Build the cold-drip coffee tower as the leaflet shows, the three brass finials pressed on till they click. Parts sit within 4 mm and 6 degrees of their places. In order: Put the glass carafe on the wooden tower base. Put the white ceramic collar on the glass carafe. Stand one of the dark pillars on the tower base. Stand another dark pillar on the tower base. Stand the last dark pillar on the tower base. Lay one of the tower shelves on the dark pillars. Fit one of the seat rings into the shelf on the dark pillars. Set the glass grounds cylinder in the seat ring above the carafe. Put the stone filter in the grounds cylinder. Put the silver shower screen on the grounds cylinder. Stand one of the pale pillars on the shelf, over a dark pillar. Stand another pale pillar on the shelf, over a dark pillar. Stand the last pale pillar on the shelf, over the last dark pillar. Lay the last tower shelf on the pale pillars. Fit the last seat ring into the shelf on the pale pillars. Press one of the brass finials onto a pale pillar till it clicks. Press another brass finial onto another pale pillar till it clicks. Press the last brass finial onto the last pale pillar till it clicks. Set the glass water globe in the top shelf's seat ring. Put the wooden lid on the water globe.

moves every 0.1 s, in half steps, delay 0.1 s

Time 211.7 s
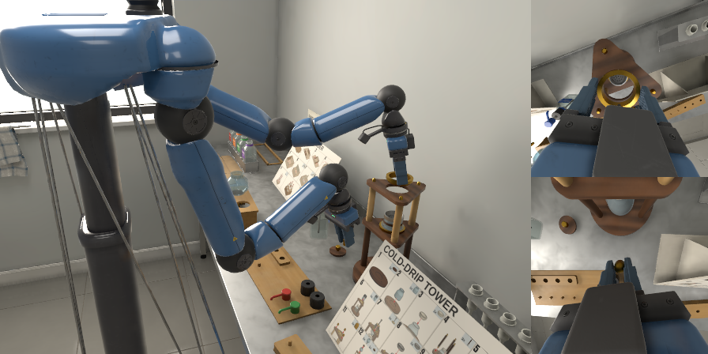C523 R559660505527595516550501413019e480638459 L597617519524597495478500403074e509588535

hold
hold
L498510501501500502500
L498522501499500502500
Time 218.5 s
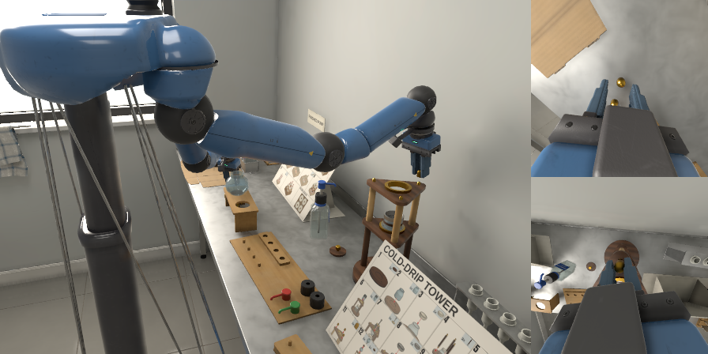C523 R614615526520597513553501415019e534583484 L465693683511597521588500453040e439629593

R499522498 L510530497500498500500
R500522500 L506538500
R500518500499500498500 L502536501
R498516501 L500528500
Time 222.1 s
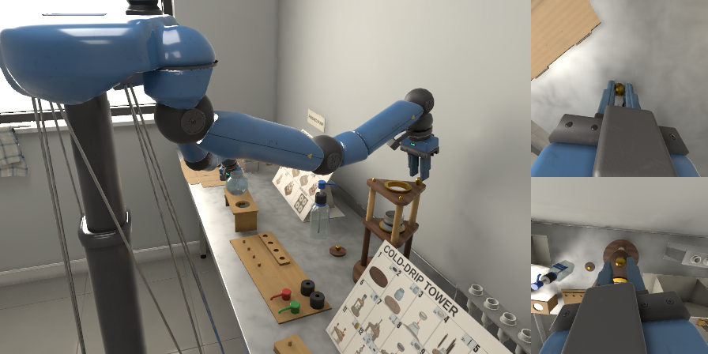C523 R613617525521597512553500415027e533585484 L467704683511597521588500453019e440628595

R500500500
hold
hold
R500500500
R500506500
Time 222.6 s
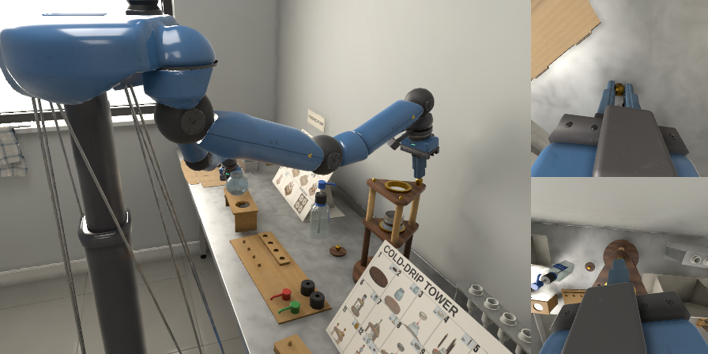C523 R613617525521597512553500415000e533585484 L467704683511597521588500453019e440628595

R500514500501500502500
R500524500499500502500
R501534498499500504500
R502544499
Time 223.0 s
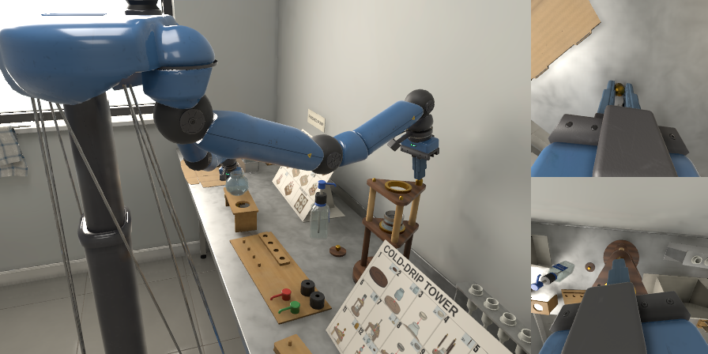C523 R613618525521597512553500415000e533584484 L466704683511597521588500453019e440628595

R502550499498500507500
R502556499
R504558499
R502560499
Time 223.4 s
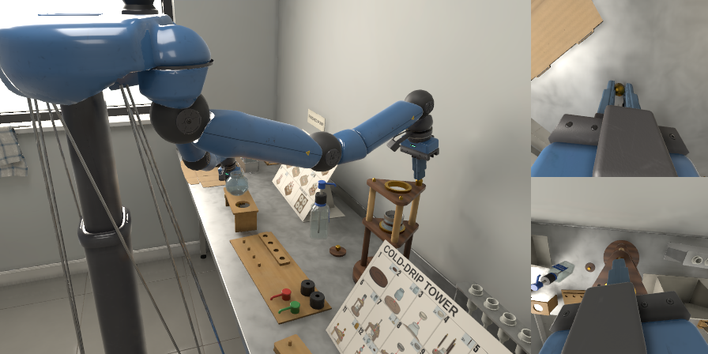C523 R613618525521597513552500415000e534583484 L466704683512597521588499453019e440628595

hold
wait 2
R499534498
R498508499 L509498502
R499482502498498507500 L509476502
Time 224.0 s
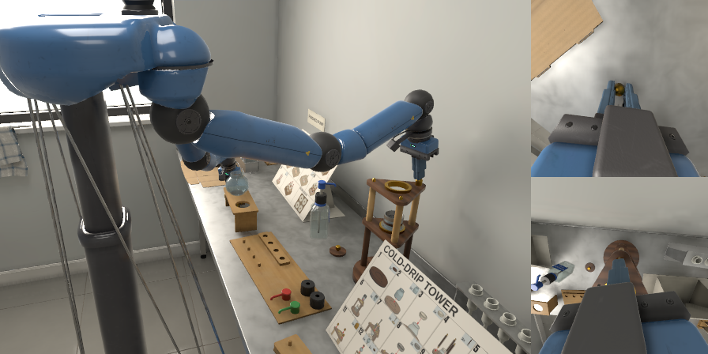C523 R613618525521597513553500415000e533583484 L466704683512597521588500453019e440628595

R493460512501498502540 L513450503500502500500
R469458539503494495500 L527428501504506499500
R443476566504488493500 L543416499506510498500
R433504575504486491500 L558418493506512498500
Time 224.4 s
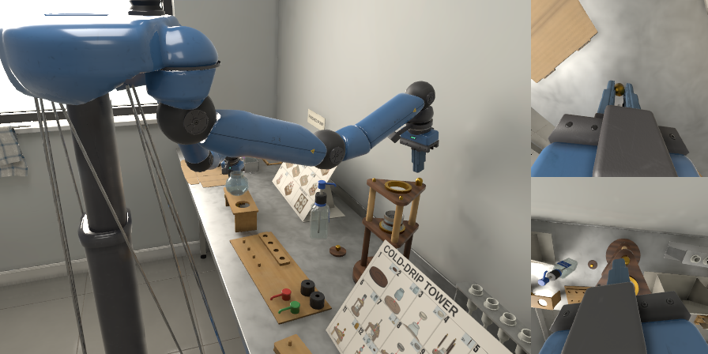C523 R611612530519597513555500416000e533582487 L470694683512597522587501452019e441629594

R433530575506488490500 L572424490505512497500
R435550568506488492500 L578432484505514497500
R437558560506488492500 L581434477506516498500
R437564551506488492500 L581436471506516498500
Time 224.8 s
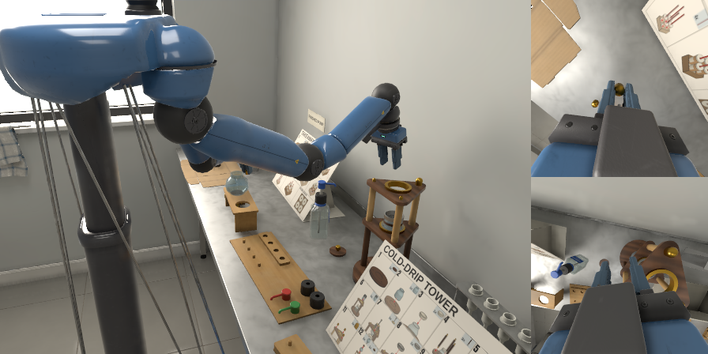C523 R596617546524595519563499422040e522594493 L485677681516595525582501443019e445629592

R435570546507490494500 L582438466505514497500
R440578538505492495500 L579442461503514495500
R446586532505492495500 L580446459503516495500
R455592526505492497500 L581450454503516497500
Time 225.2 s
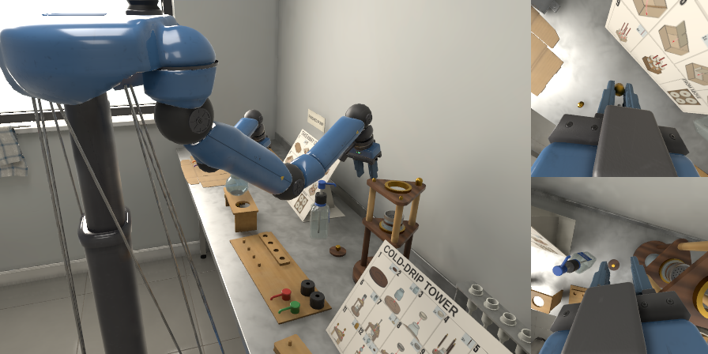C523 R582633557528593525569499427040e510608493 L503663673521594527575502434019e452628591

R464598520503494497500 L582452450503516497500
R468602512503496497500 L581452446503516497500
R471602508504496499500 L581454444503516497500
R473602501 L578456441501516498500
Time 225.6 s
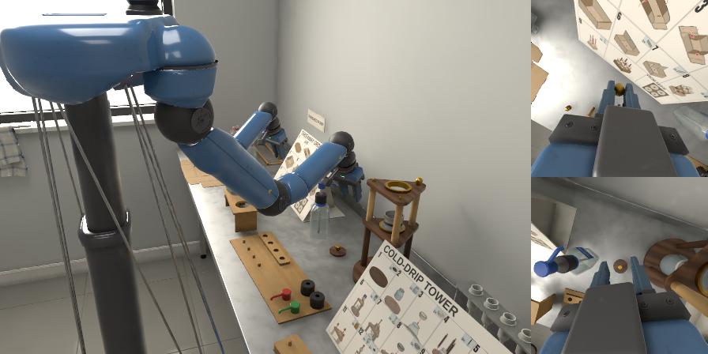C523 R573655562529591529572499430040e501618489 L521652662526593527567503426019e459627589

R476602494502498499500 L575460437501516498500
R477602490 L574462435501518496500
R478596487 L573462431501518496500
R482576486 L572464428499516498500
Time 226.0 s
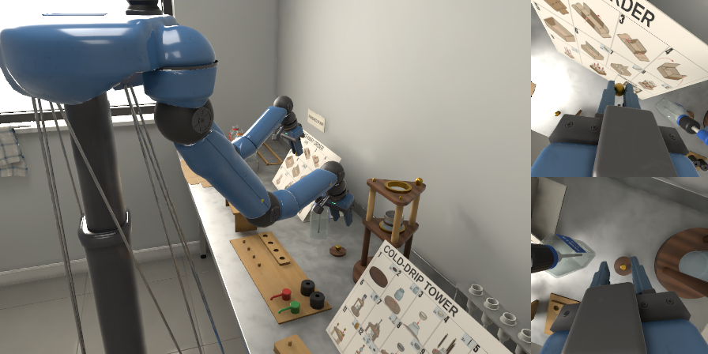C523 R568678561529591530573500432040e495623485 L538643648531592525557503418019e467624586

R486554487 L570466426499516498500
R494526493 L567466425499516498500
L564468421500516500500
L561470418500516500500
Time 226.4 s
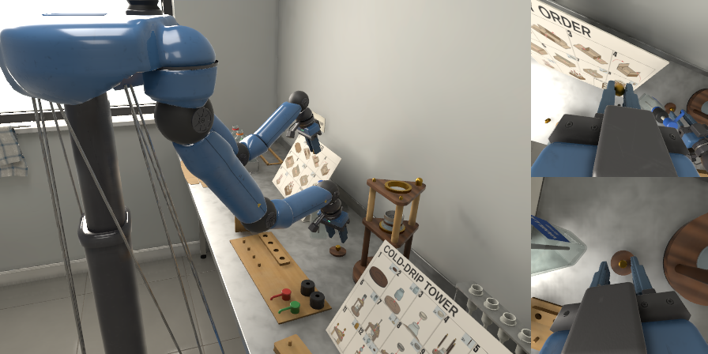C523 R565690558529591530573500432040e493625484 L554635632535591521546502411019e475621581

L561470418499516498500
L558472415498516499500
L556472411498516501500
L551474410498516501500
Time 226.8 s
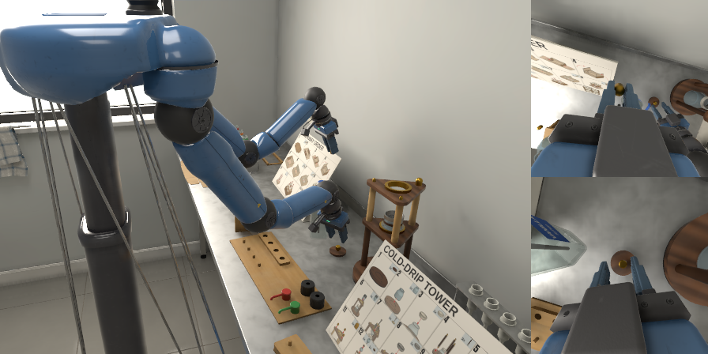C523 R565690558529591530573500432040e493625484 L568629613538591516535502406019e484617576

L551476408498516501500
L546476407498516501500
L544476406499516502500
L541478405499516502500
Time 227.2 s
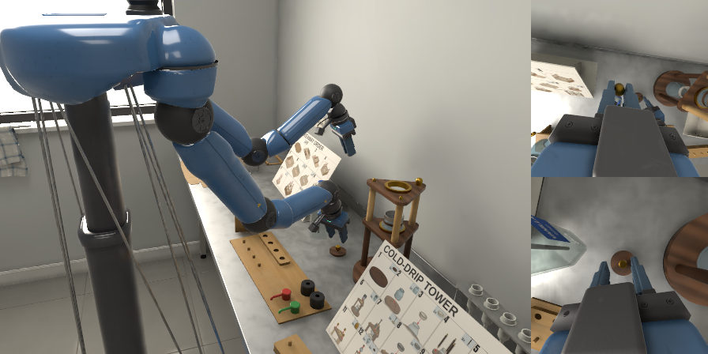C523 R565690558529591530573500432040e493625484 L579624593538592510523501403019e491613568

L537480402499514502500
L534480400499514502500
L532478399499516502500
L526480400499516502500
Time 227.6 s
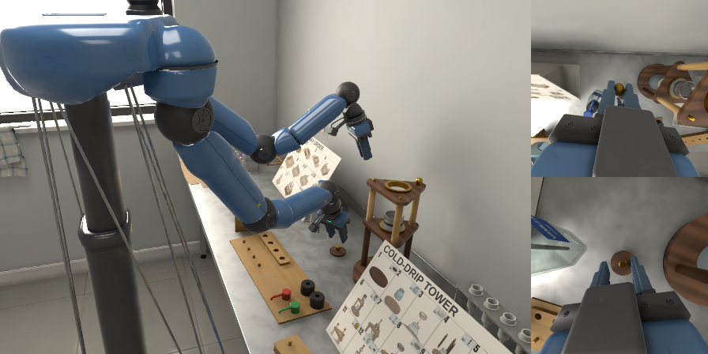C523 R565690558529591530573500432040e493625484 L587619571537593505512501401019e498607559

L523482399499514504500
L519484396499514504500
L516484395499516504500
L512486396500516506500
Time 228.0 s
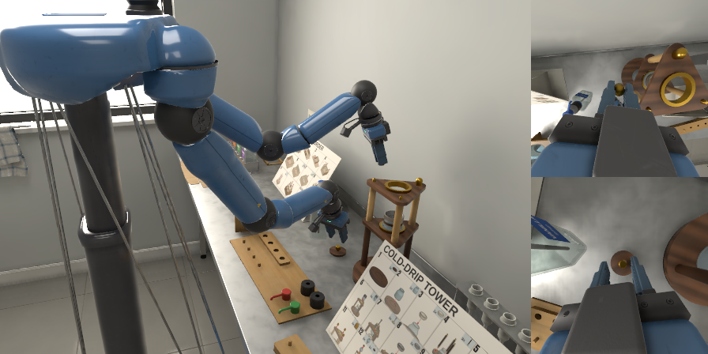C523 R565690558529591530573500432040e493625484 L593615548535594501501500400019e504601549

L508488397500514506500
L503490394500514506500
L500492395500514506500
L494496396500514506500
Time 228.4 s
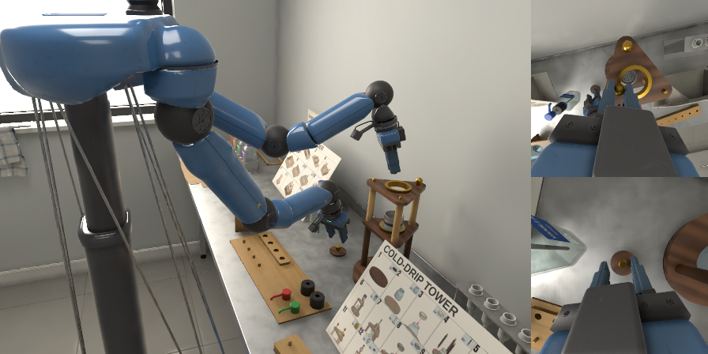C523 R565690558529591530573500432040e493625484 L595613525529596497489500401019e507593537

L491500401500514506500
L491510424502510506500
L491516451501508504500
L496512476
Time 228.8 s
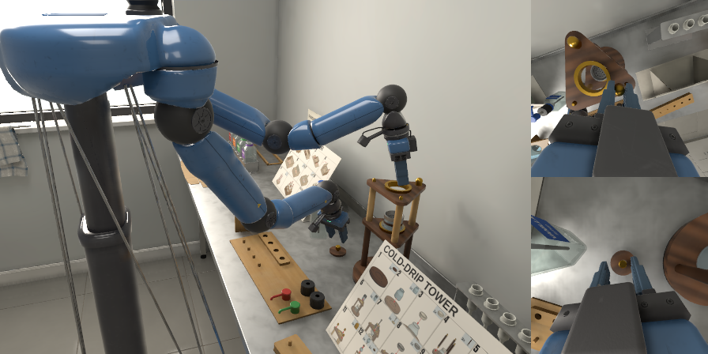C523 R565690558529591530573500432040e493625484 L593614504524597495480500402019e508587527

hold
hold
L499498502
L498500501
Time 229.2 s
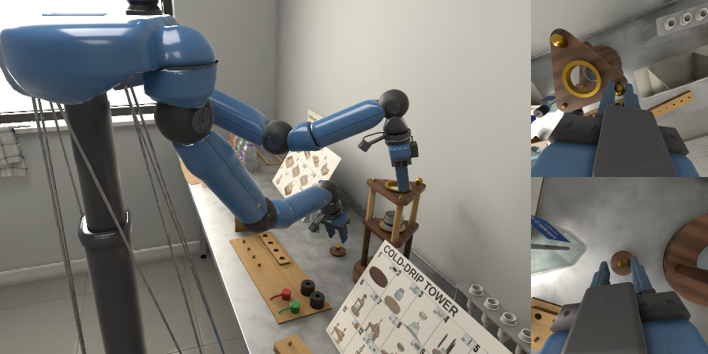C523 R565690559529591530573500432040e493625484 L593615501524597494477500403019e508587526

R499500498 L498510501
L498520501
L498522501
L498518501
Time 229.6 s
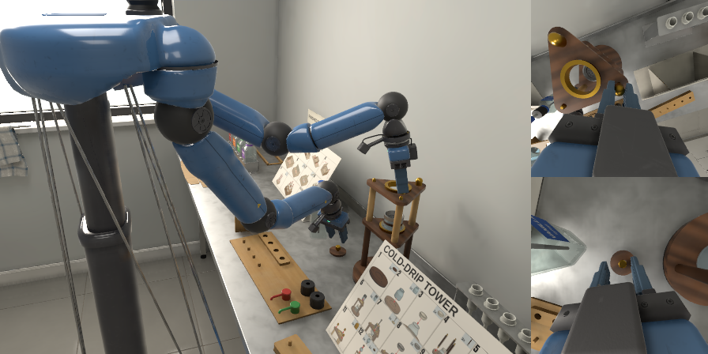C523 R565690558529591531573500432040e493625483 L592617501524597495478500403019e507588526

L500516500
L500514500
hold
hold
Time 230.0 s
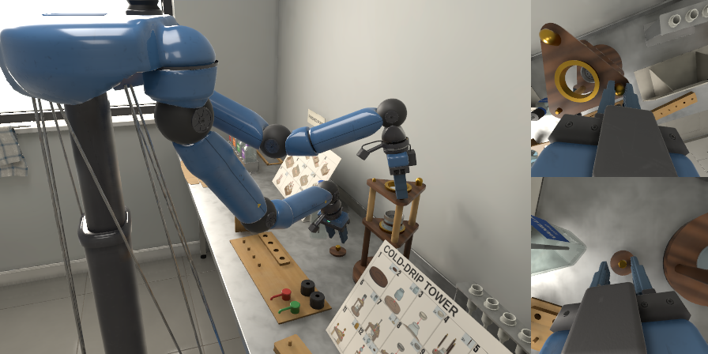C523 R565690558529591530573500432040e493625483 L592621501524597494478500403019e506590526

L500502500500500500510
L500502500500500500508
hold
hold
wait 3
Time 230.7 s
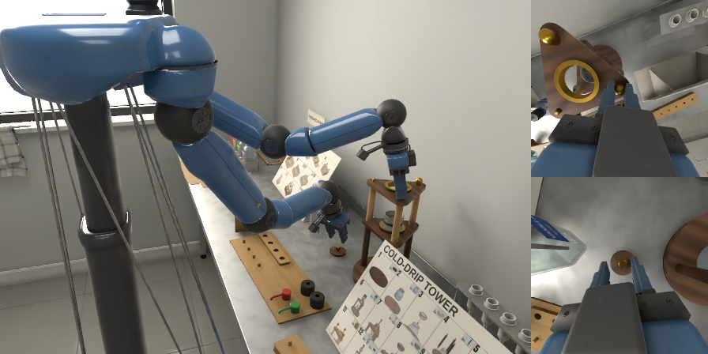C523 R565690558529591530573500432040e493625483 L592621501524597494478500403021e506590526

hold
L500496500
L498484501
L498472501
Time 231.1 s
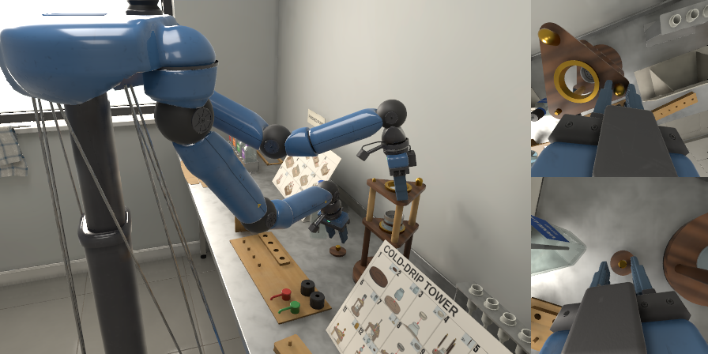C523 R565690558529591530573500432040e493625483 L592621501524597494478500403027e506590526

L496474501
L494484502
L494494502
hold
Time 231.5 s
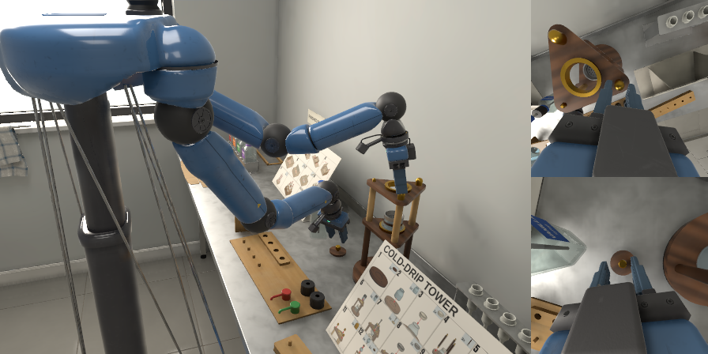C523 R565690558529591530573500432040e493625483 L592617501524597494478500403027e507589526

hold
L500500500500500500473
hold
hold
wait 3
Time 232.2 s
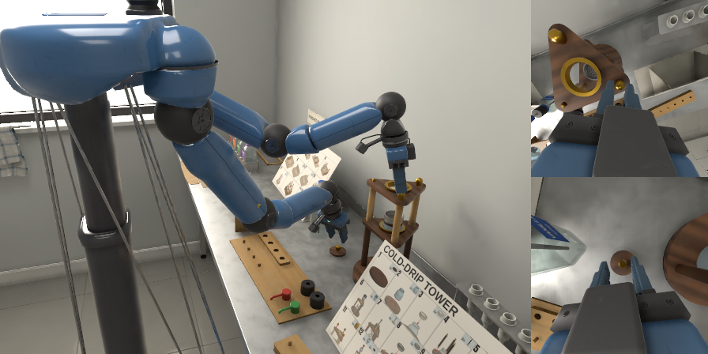C523 R565690558529591530573500432040e493625483 L591617502524597494478500403014e506589526

hold
hold
hold
L500506500
L500514500
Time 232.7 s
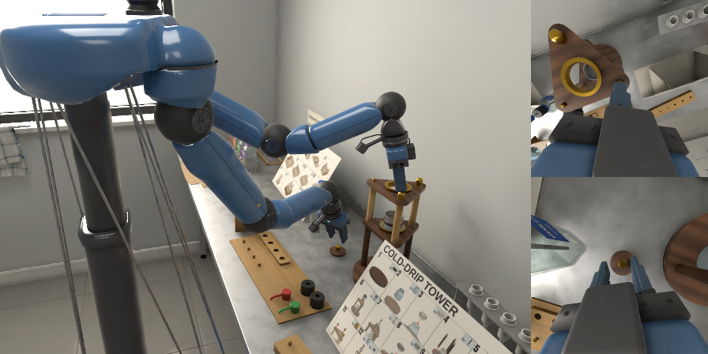C523 R565690558529591530573500432040e493625483 L592617501524597494478500403000e506589526

L500522500501500502500
L500532500499500504500
L501542502500500506500
R502502501500500500500 L502548501
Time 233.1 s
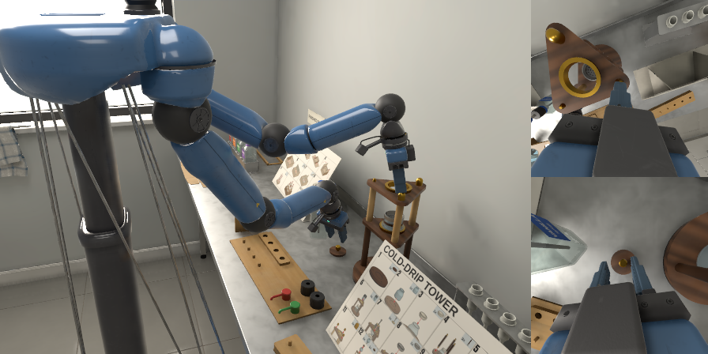C523 R564690558529591531573500432040e493625483 L592618501524597494478499403000e507589526

L502552501502500508500
L501554502
hold
hold
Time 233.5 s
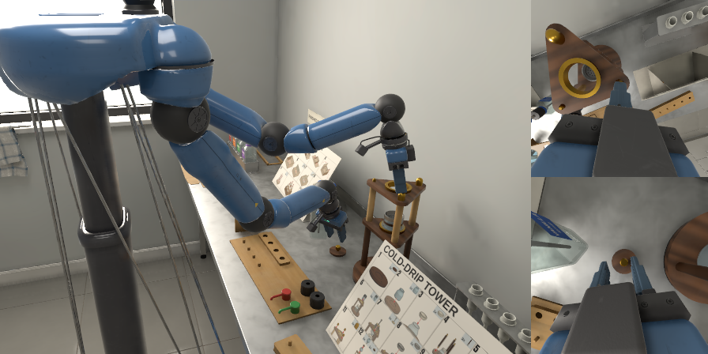C523 R564690558529591530573499432040e493625483 L592618501525597493478499403000e507589526

R508504500 L499530502
L497506503
R510506499 L502482506
R510506499 L504460514501498502500
